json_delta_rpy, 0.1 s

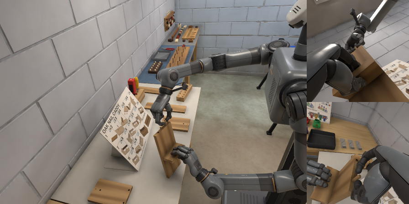R 568 212 270, -19 16 -97, 49 87 5, 6, tips 17 30 107, 25 60 109, 6 44 65, -13 41 58. L 501 258 143, 92 -34 -17, -12 16 -98, 9, tips 18 -32 123, 25 -58 125, 6 -57 124, -13 -55 121. Base. Camera 339 898 892, 31 -77 -57, -95 -31 -8

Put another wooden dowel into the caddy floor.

{"right": {"position": {"x": 0.0, "y": 0.6, "z": -0.2}, "grip": 0.07, "middle": {"middle_x": 0.0, "middle_y": 0.0, "middle_z": 1.5}, "ring": {"ring_x": 0.1, "ring_y": -0.5, "ring_z": 1.5}}, "left": {"grip": 0.00}}
